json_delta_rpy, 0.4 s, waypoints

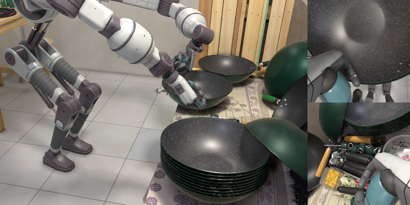R 920 -140 701, 42 76 -49, 50 -65 -57, 1, tips 24 43 133, 27 73 135, 9 54 93. L 666 95 705, -84 -38 -40, -20 -46 86, 0, tips 24 -44 133, 27 -73 136, 9 -54 93. Base. Camera 1252 -1411 1347, -36 81 -46, 91 42 2

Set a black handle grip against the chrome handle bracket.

{"right": {"position": {"x": 53.7, "y": 14.2, "z": -8.5}, "rotation": {"roll": -24.0, "pitch": -8.1, "yaw": 0.5}, "grip": 0.00, "thumb": {"thumb_x": 0.1, "thumb_y": 0.1, "thumb_z": 0.0}, "index": {"index_x": -0.4, "index_y": -0.1, "index_z": -0.1}, "middle": {"middle_x": 0.0, "middle_y": -0.4, "middle_z": -0.3}}, "left": {"position": {"x": 0.5, "y": 0.0, "z": 0.3}, "thumb": {"thumb_x": 0.1, "thumb_y": -0.2, "thumb_z": 0.0}, "middle": {"middle_x": 0.0, "middle_y": -0.8, "middle_z": -0.2}}, "base": {"forward": 0.0, "left": -0.1, "turn_left": 0.0}}
